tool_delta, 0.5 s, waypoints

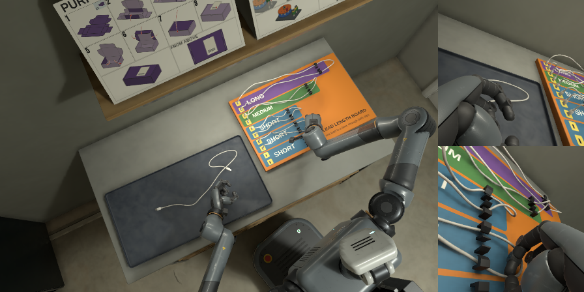R 330 1483 519, 21 98 -1, 6 0 100, 0, tips 18 37 108, 24 51 110, 6 45 64, -14 42 56. L -18 1425 243, 73 53 44, 60 -19 -77, 10, tips 17 -28 107, 26 -64 109, 6 -44 75, -13 -40 67. Base. Camera 1508, -5 96 29, 100 5 0

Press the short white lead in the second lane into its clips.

R500500500500500500506t500493499i501512499m500498511r500497510 L500500500500500500501t500500500i500500500m500500499r500500500 B500500500
